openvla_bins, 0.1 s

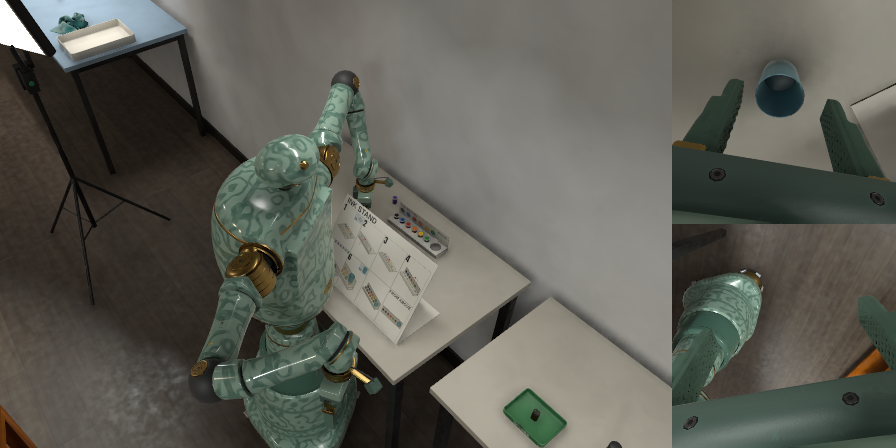R 9 387 1282, 3 72 69, -34 66 -67, 110. L 109 -42 2145, 4 73 69, -11 69 -72, 62. Base. Camera 1541, -3 -72 -70

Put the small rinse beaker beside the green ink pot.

128 128 128 128 128 128 255 127 133 134 129 127 128 144 128 128 128
